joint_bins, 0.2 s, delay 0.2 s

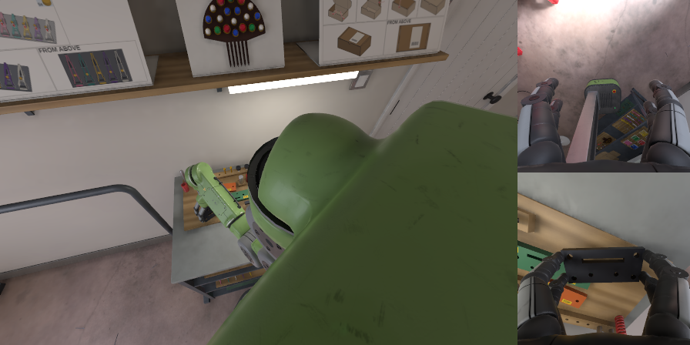R joints 17 -5 26 83 132 132 45, 450 -311 887, 0 0 -100, 35 94 0, 112, tips 19 -64 148, 18 63 147, -18 63 147, -18 -64 147. L joints 95 -29 91 53 65 -154 145, 48 571 1059, 0 -1 -100, 100 -9 0, 126, tips 18 74 147, 18 -74 147, -18 -74 147, -18 74 147. Torso joints 822. Base. Head -60 52. Camera 70 -65 1662, 31 -54 -78, -87 -50 0

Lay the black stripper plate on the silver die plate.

138 117 139 132 124 135 85 195 128 128 128 128 128 128 128 128 128 128 128 128 128 128 128 128 128 128 128 255 128 128 128 128 128 128 128 128 128 128 128 128 128 128 128 128 128 128
